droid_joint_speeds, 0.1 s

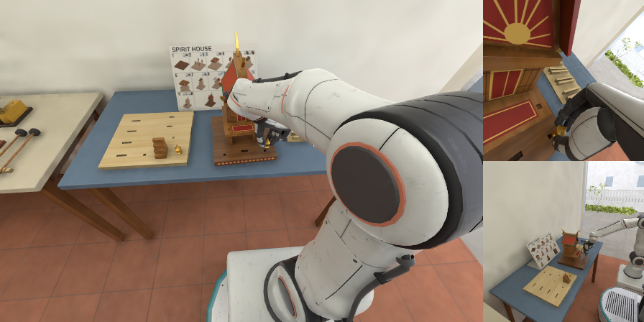R joints -15 0 119 -60 65 78, 553 11 65, 0 2 -100, 55 -84 -2, 16, tips 22 46 176, 34 84 178, 9 84 178, -14 61 80, -31 59 72. Torso joints 354. Base. Head -4 51. Camera 17 151 615, 63 -4 -78, -7 -100 0

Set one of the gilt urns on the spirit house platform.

[-0.02, 0.07, -0.03, -0.01, -0.02, 0.06, 0.99, 0.000, 0.000, 0.000, 0.000, 0.000, 0.000, 0.000, 0.000, 0.000, 0.000, 0.000, 0.000, 0.000, 0.000, 0.000, 0.000, 0.000, 0.000, 0.00, 0.00, 0.00]
